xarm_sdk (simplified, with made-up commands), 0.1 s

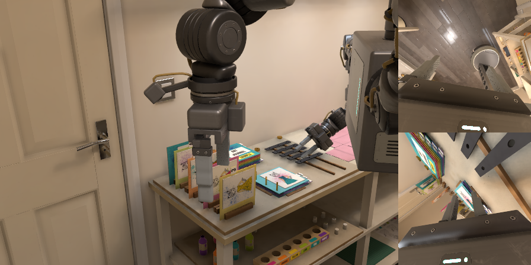R 256 -485 867, 70 44 -56, -62 -3 -79, 31. L 384 501 1247, 0 0 -100, 0 -100 0, 110. Base. Camera 258 1029 1521, 25 -90 -35, -97 -25 -4
right.set_servo_cartesian([255.6, -484.7, 866.8, -125.5, 14.8, -67.9])
right.set_gripper_position(239)
left.set_servo_cartesian([383.5, 501.2, 1247.1, -180.0, 0.0, 0.0])
left.set_gripper_position(850)
base.move(0.0, 0.0, 0.0)

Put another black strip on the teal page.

right.set_servo_cartesian([252.1, -496.1, 867.8, -133.4, 16.6, -76.5])
left.set_servo_cartesian([383.6, 501.3, 1247.1, -180.0, 0.0, 0.0])
base.move(-0.3, 0.0, 0.0)
